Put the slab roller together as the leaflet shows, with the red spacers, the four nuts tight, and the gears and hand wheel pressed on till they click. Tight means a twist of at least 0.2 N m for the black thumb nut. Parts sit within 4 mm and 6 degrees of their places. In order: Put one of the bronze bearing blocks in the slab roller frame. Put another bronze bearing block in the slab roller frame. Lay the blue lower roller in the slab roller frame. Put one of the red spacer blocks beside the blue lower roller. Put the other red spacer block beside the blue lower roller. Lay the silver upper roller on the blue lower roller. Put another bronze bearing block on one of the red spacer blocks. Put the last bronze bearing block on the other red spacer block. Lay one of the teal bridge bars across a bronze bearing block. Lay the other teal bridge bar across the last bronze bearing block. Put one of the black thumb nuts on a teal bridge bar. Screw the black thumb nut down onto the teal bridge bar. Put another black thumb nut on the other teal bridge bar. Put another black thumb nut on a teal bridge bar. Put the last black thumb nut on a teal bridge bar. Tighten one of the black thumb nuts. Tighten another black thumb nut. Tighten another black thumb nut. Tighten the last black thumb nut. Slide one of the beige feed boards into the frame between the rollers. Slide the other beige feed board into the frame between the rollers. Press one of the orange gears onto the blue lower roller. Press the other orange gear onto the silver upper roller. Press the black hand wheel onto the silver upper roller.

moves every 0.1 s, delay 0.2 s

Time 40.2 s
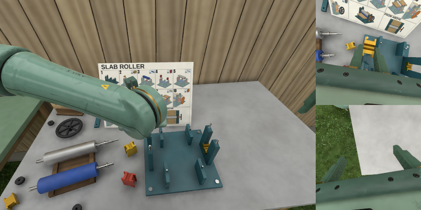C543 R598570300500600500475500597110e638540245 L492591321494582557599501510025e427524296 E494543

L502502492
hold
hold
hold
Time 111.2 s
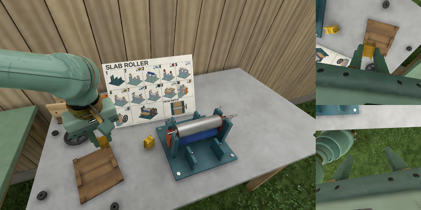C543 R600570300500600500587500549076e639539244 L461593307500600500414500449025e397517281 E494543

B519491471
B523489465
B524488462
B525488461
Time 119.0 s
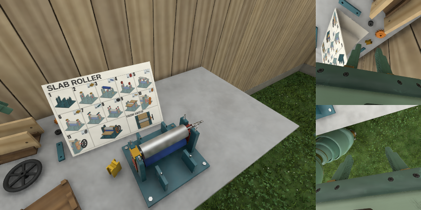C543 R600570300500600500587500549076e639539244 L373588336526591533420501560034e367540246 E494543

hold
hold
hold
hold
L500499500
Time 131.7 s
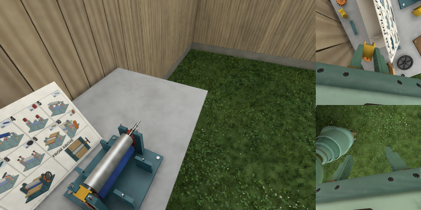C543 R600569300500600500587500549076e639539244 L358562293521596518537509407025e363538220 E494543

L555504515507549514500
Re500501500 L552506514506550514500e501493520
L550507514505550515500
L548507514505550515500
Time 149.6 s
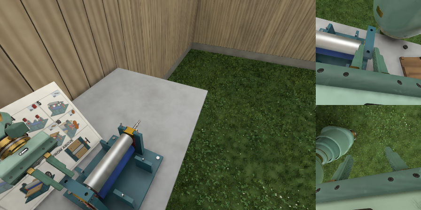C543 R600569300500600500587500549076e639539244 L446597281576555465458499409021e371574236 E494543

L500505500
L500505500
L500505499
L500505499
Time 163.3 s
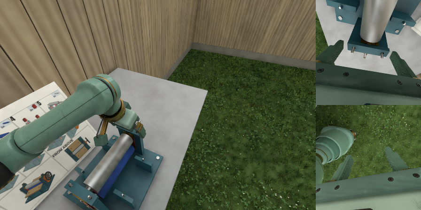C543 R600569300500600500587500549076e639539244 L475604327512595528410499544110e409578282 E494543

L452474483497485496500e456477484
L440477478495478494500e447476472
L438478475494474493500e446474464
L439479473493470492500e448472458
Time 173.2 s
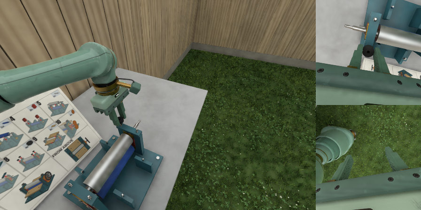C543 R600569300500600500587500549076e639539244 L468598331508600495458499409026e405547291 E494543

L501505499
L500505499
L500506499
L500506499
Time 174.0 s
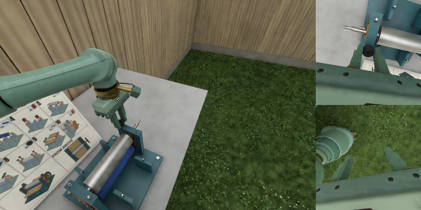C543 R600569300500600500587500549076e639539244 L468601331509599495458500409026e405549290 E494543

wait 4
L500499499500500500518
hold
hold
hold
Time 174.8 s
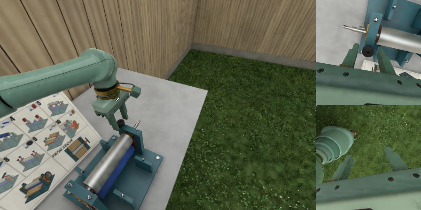C543 R600569300500600500587500549076e639539244 L468601331509599495458500409044e405549290 E494543

L499500499500500501500
L499500499503500505500
L499499500505500509500
hold
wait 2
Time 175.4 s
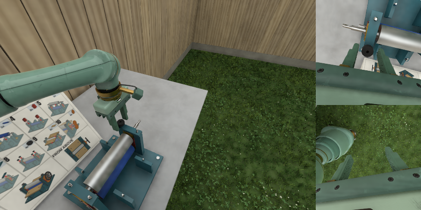C543 R600569300500600500587500549076e639539244 L468601331502600499458500409044e406548291 E494543

hold
L500500500500489500494
L501501499500478500500e502478502
L500501500500477500500e503461502
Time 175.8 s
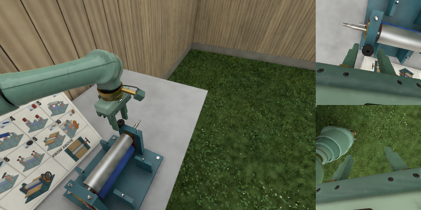C543 R600569300500600500587500549076e639539244 L467601331501600500458500409044e407547291 E494543

L499499500500487500500
hold
hold
hold
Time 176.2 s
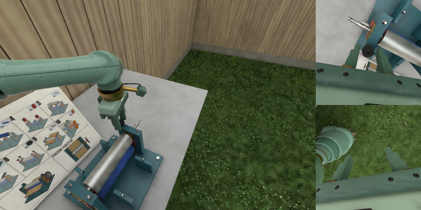C543 R600569300500600500587500549076e638539244 L467601331500600500483500401038e408536292 E494543

hold
hold
L500500500500511500462
L500500500500532500500
L500500500501549500500
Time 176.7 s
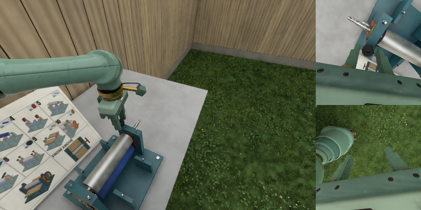C543 R600569300500600500587500549076e639539244 L467601331500600499482500402038e407537292 E494543

L500500500501556500500
L500500500501557500500
L500499500501557500500
L500500500501558500500
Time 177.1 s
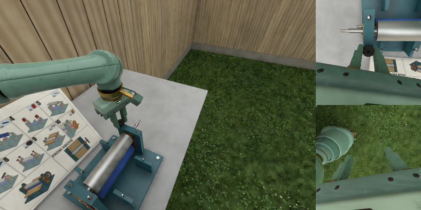C543 R600569300500600500587500549076e639539244 L467601331500600499430500428025e407541292 E494543

L501500500501558500500
L501500500501557500500
L501500499501557500500
L501500499501557500500
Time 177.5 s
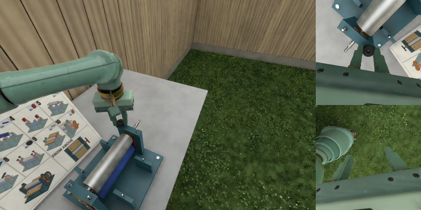C543 R600569300500600500587500549076e639539244 L467601331500600500401500513025e407548292 E494543

L501500499501557500500
L501500499501557500500
L501500499501557500500
L501500499501557500500
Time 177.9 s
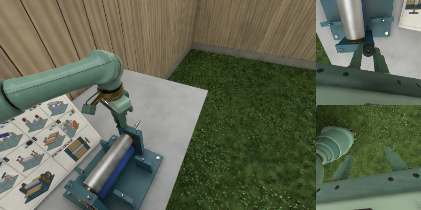C543 R600569300500600500587500549076e639539244 L467601331500600499434501575025e408552291 E494543

L501500499501557499500
L501500499501557499500
L501500498501557499500
L501500498501557499500
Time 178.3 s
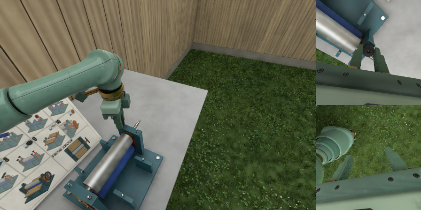C543 R600569300500600500587500549076e639539244 L467601331500600499520501598025e409559290 E494543

L501500498501557499500
L501500498501558499500
L501500498501558499500
L500499498501557499500
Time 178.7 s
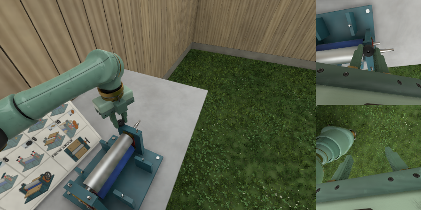C543 R600569300500600500587500549076e639539244 L467601331500600499586501552025e411564290 E494543

L500500498500557499500
L500500498500557499500
L500500498500557499500
L500500498500557499500
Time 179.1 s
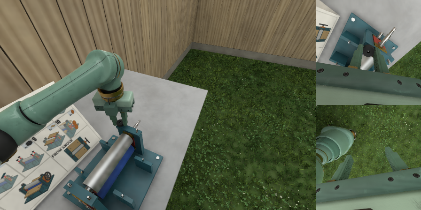C543 R600569300500600500587500549076e638539244 L467601331499600499596500472025e414569289 E494543

L500500498500557499500
L500500498500557499500
L500500498500557499500
L500500498500547500500
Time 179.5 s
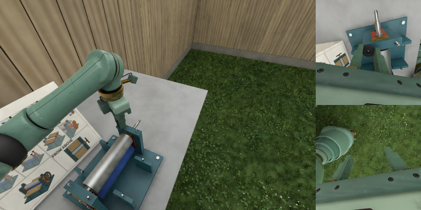C543 R600569300500600500587500549076e638539244 L467601331500600500545500411025e417574288 E494543

L499500498500526500500
hold
hold
L499499499500500500519
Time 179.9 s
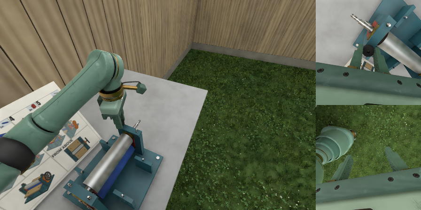C543 R600569300500600500587500549076e638539244 L467601331500600500492500400025e419576287 E494543

L500500499
L500500498500499500500
hold
L500498499499499500500
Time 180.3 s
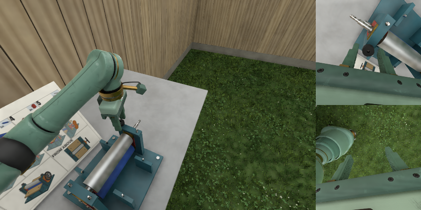C543 R600569300500600500587500549076e639539244 L468601331500600500492500400044e419577287 E494543

L500487497491500501500e494470512
L498473495483498501500e491443520
L488468497487484502500e481437514
L477474498496466504500e470448501
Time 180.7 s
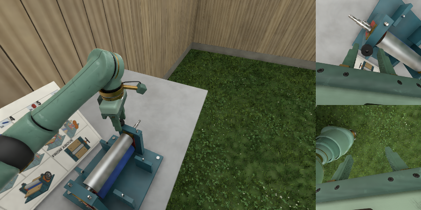C543 R600569300500600500587500549076e639539244 L468600330499600495492495400044e418572289 E494543

L471483498502454506500
L470490499503449507500
L472496500503448507500
L474498500503448506500
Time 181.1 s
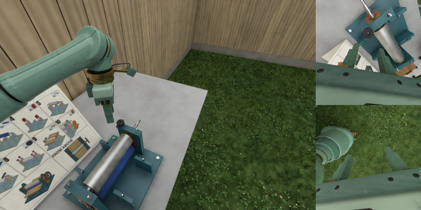C543 R600569300500600500587500549076e639539244 L460590329499599485533486407044e408551291 E494543

L475498499503448505500
L475498499503448505500
L475499499503448505500e481491487
L476500500503448504500e482493486
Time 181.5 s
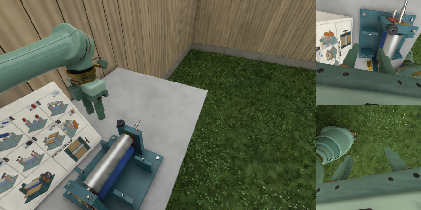C543 R600569300500600500587500549076e639539244 L448589329500599490593496463044e395542285 E494543

L476500500503448503500e483492486
L475499499503447503500
L474501498503447502500
L473500499503448502500
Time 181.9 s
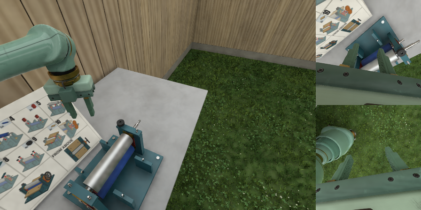C543 R600569300500600500587500549076e639539244 L439589329500600494596502528044e389540280 E494543

L472500500503450501500
L471500499502454501500
L474500499502466500500
L480499499501479500500
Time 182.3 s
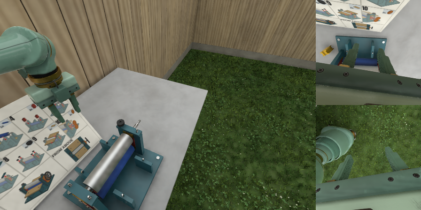C543 R600569300500600500587500549076e639539244 L428589329500600498551501586044e383536273 E494543

L489499499500491500500
L496499499500497500500
hold
hold
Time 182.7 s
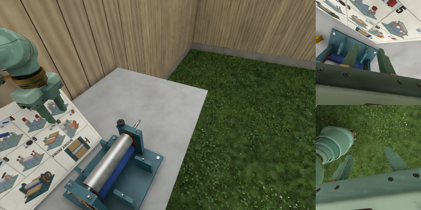C543 R600569300500600500587500549076e639539244 L419589328500600500518500598044e379535268 E494543

L500500500
B496499509
B489497524
B481494542
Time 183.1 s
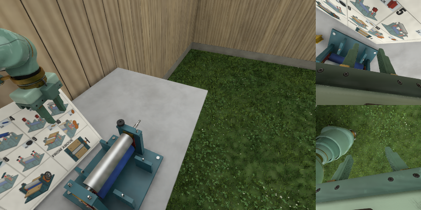C543 R600569300500600500587500549076e639539244 L419589328500600500517500598044e379535268 E494543

B475491555
B471489564
B470489565
B472491560
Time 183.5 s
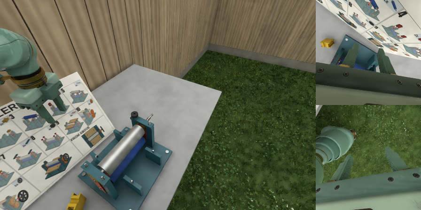C543 R600569300500600500587500549076e639539244 L419589328500600500518500598044e379535268 E494543

B478493549
B485495533
B493498516
B493500514
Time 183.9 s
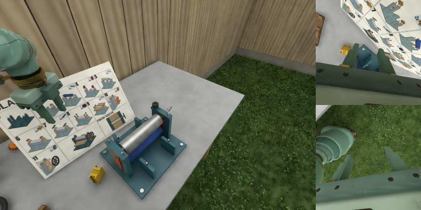C543 R600569300500600500587500549076e639539244 L419589328500600501518499598044e379535269 E494543

B486500527
B478499545
B472499558
B469499564
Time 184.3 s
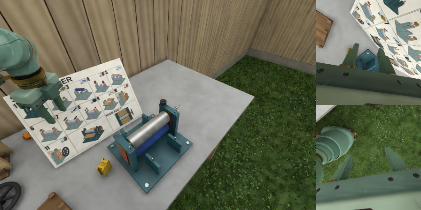C543 R600569300500600500587500549076e639539243 L419589328500600500518500598044e379535268 E494543

B469499564
B473499557
B479499543
B487500525
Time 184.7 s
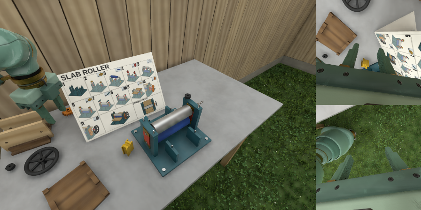C543 R600569300500600500587500549076e639539242 L419589328500600500518500598044e380535272 E494543

hold
hold
hold
hold
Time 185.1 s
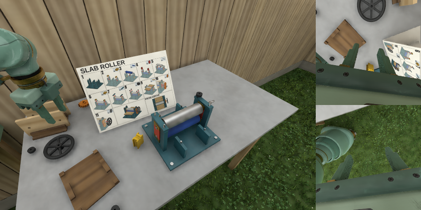C543 R600569300500600500587500549076e639539244 L419589328500600501518499598044e379535268 E494543

hold
L487505500
L473512500500501500500
L459519499
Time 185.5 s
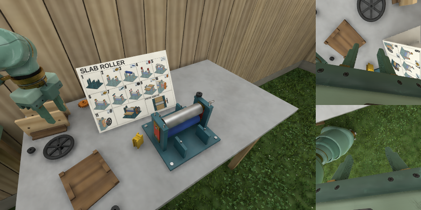C543 R600569300500600500587500549076e639539244 L419589328500600500518500598044e379535268 E494543

L451524498
L447528497
L446531497
L447533497
